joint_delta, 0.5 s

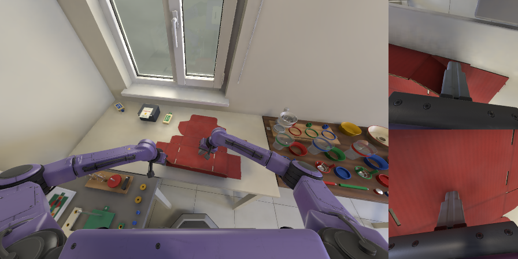R joints 50 31 106 87 -92 -71 78, 508 -39 16, 8 41 -91, 15 90 41, 0. L joints 63 57 86 115 -99 -70 72, 432 171 33, 15 -18 -97, 20 97 -14, 0. Torso joints 815. Base. Head 0 52. Camera 124 0 725, 62 0 -78, 0 -100 0

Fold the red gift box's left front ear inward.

R497495497490501501494500 L564285496301778342510500 B500500500 E500500
